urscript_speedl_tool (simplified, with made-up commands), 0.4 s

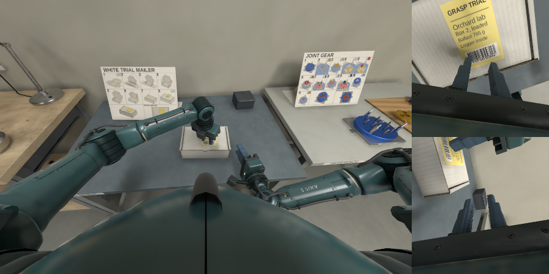R 133 450 311, -21 14 97, -5 -99 13, 25. L 7 494 396, 8 99 14, 85 0 -52, 30. Base. Head 0 50. Camera 600, 0 77 64, 100 0 0

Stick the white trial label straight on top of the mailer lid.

right: speedl(in_tool([-0.063, 0.028, -0.017, 0.00, 0.00, 0.00]), a=5)
right: rq_move(116)
left: speedl(in_tool([-0.101, -0.085, -0.171, -0.01, 0.01, -0.01]), a=5)
left: rq_move(93)
set_base([0.000, 0.000, 0.000])
set_head([0.00, 0.00])
